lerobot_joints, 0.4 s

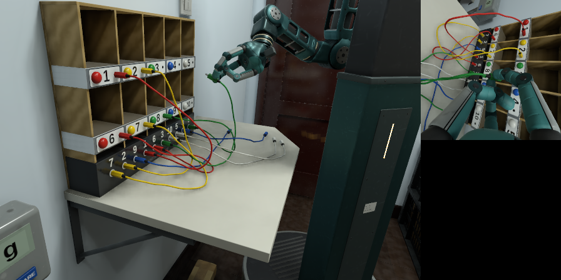R joints -86 -5 123 30 -93 26, 35 423 245, -8 87 -49, 63 42 65, 19, tips 0 30 106, 11 6 150, -10 6 150. Torso joints 801. Base. Camera -676 713 353, 87 -34 -35, -35 -94 4
{"j1.pos": -85.6, "j2.pos": -5.1, "j3.pos": 122.7, "j4.pos": 30.0, "j5.pos": -92.7, "j6.pos": 26.4, "grip.pos": 13, "thumb_x.pos": 0.0, "thumb_y.pos": 29.9, "thumb_z.pos": 105.9, "index_x.pos": 11.1, "index_y.pos": 6.4, "index_z.pos": 150.3, "middle_x.pos": -9.7, "middle_y.pos": 5.6, "middle_z.pos": 150.0, "t1.pos": 800.9, "forward.pos": 0.0, "left.pos": 0.0, "turn_left.pos": 0.0}

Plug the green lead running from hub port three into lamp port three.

{"j1.pos": -69.5, "j2.pos": 11.6, "j3.pos": 101.7, "j4.pos": 58.1, "j5.pos": -97.3, "j6.pos": 28.1, "grip.pos": 13, "thumb_x.pos": 0.0, "thumb_y.pos": 29.8, "thumb_z.pos": 106.0, "index_x.pos": -9.7, "index_y.pos": -5.5, "index_z.pos": 135.5, "middle_x.pos": 10.2, "middle_y.pos": -6.3, "middle_z.pos": 135.1, "t1.pos": 800.9, "forward.pos": 0.0, "left.pos": 0.0, "turn_left.pos": 0.0}
